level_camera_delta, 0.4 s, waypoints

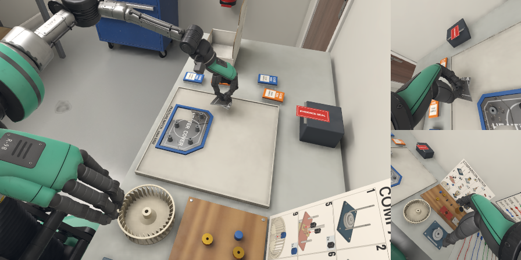R -164 337 176, 0 100 -1, 100 0 -2, 96, tips 15 -12 123, 21 106 124, 4 106 125, -13 107 122, -28 104 102. L 102 576 670, 1 100 1, -100 1 -3, 7, tips 15 -36 124, 24 -56 125, 6 -59 125, -10 -40 61, -21 -40 56. Base. Camera 653, 1 75 66, 100 -2 0

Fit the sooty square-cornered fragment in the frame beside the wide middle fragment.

R500500500500500500500t500500500 L409504477500476501494t500495499i499503499m500502499r500500500l500500500 B500500499
